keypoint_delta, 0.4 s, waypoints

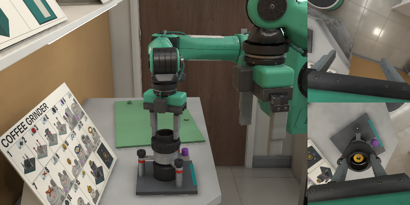R 22 427 930, 0 100 0, 93 0 -38, 53. L 171 256 556, 0 100 0, 13 0 -99, 110. Camera 1457, -1 34 94, 100 3 0

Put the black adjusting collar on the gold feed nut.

R500509499509499497493499504 L500500501501499499500499499
